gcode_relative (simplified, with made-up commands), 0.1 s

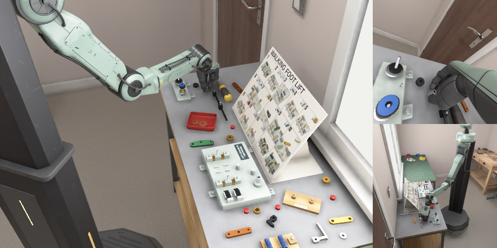R 708 -198 20, 3 0 -100, 100 1 3, 11, tips 20 41 149, 30 72 149, 8 71 150, -13 49 74. Base. Camera -578 -664 965, 70 31 -65, 37 -93 -5

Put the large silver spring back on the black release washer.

G91 G1 X0.1 Y-0.2 Z1.3 A0.0 B0.0 C0.0 S0.0
